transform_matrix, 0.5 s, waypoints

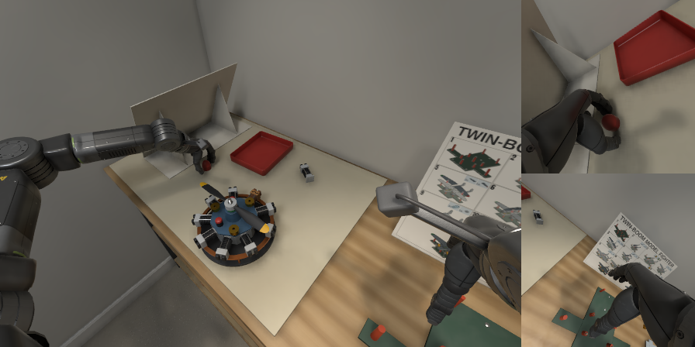R 527 -231 1074, 0 0 -100, 100 0 0, 96, tips 15 -12 123, 21 106 124, 4 106 125, -13 107 122, -28 104 102. L 592 449 864, 0 0 -100, -93 -37 0, 49, tips 15 -15 124, 24 -79 125, 6 -79 125, -10 -40 66, -22 -39 60. Base. Camera 282 -156 1398, 51 53 -68, 67 -74 -8
right matrix: 0.000 1.000 -0.002 0.527 1.000 0.000 0.000 -0.231 0.000 -0.002 -1.000 1.074; gripper: 0.096; thumb: 0.015 -0.012 0.123; index: 0.021 0.106 0.124; middle: 0.004 0.106 0.125; ring: -0.013 0.107 0.122; little: -0.028 0.104 0.102
left matrix: 0.366 -0.930 0.001 0.592 -0.930 -0.366 0.000 0.449 0.000 -0.001 -1.000 0.864; gripper: 0.049; thumb: 0.015 -0.015 0.124; index: 0.024 -0.079 0.125; middle: 0.006 -0.079 0.125; ring: -0.010 -0.040 0.066; little: -0.022 -0.039 0.060
base: 0.000 0.000 0.000

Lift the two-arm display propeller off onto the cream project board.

right matrix: 0.000 1.000 -0.002 0.527 1.000 0.000 0.001 -0.230 0.001 -0.002 -1.000 1.074
left matrix: 0.366 -0.931 0.000 0.593 -0.931 -0.366 0.000 0.448 0.000 0.000 -1.000 0.884; gripper: 0.050; thumb: 0.015 -0.014 0.124; ring: -0.010 -0.041 0.066; little: -0.021 -0.039 0.059
